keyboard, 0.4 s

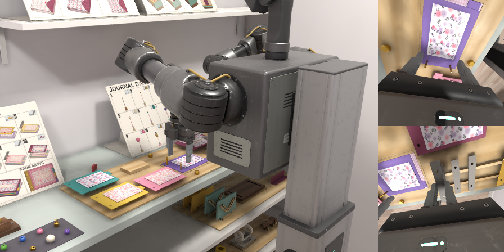R 108 565 1530, 0 100 0, 67 0 74, 19. L -27 594 1418, 0 100 0, 74 0 -67, 84. Base. Camera 1466, 0 32 95, 100 -1 0

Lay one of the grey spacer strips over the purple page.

R> a67 r1 s58 x5 L> a49 r26 s68
